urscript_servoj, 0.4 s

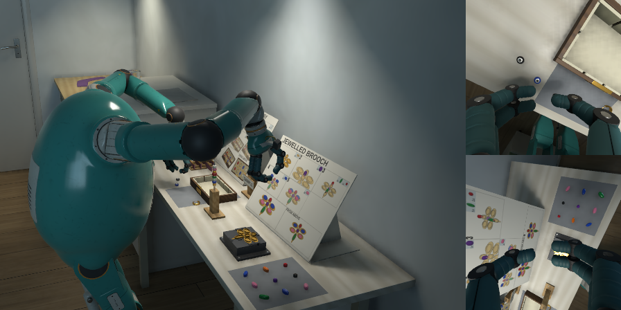R joints 83 95 -60 125 -90 83 34, 420 -336 269, 33 -7 -94, -90 -32 -29, 22, tips 0 -20 130, 12 19 131, -12 19 130. L joints 66 83 -74 130 -102 72 2, 329 284 64, 2 0 -100, 46 -89 1, 21, tips 0 20 129, 12 -18 130, -12 -18 131. Torso joints 483. Base. Camera -249 -1582 846, 38 86 -34, 92 -39 2
servoj([1.4562, 1.6594, -1.0524, 2.1781, -1.5686, 1.4455, 0.5919]) # right
rq_move(211) # right
set_thumb([0.000, -0.020, 0.130]) # right
set_index([0.012, 0.019, 0.131]) # right
set_middle([-0.012, 0.019, 0.130]) # right
servoj([1.1462, 1.4441, -1.2943, 2.2752, -1.7876, 1.2564, 0.0352]) # left
rq_move(213) # left
set_thumb([0.000, 0.020, 0.129]) # left
set_index([0.012, -0.018, 0.130]) # left
set_middle([-0.012, -0.018, 0.131]) # left
set_torso([0.483])
set_base([0.000, 0.000, 0.0000])

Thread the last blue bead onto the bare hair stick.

set_index([0.012, 0.019, 0.130]) # right
servoj([1.1011, 1.4403, -1.3184, 2.2302, -1.8109, 1.2237, -0.0339]) # left
set_thumb([0.000, 0.019, 0.129]) # left
set_base([0.000, 0.000, 0.0001])
